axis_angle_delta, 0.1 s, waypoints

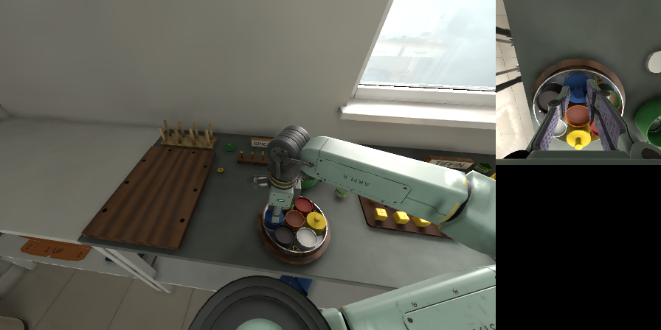R 534 -28 72, 0 0 -100, 100 1 0, 28. Base. Camera 237 12 552, 70 10 -70, 14 -99 0

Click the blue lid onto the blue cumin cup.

position: 2.1 1.3 3.1; rotation: -0.47 -0.60 0.65 0.4; gripper: 2.8
base: 0.0 0.1 0.0
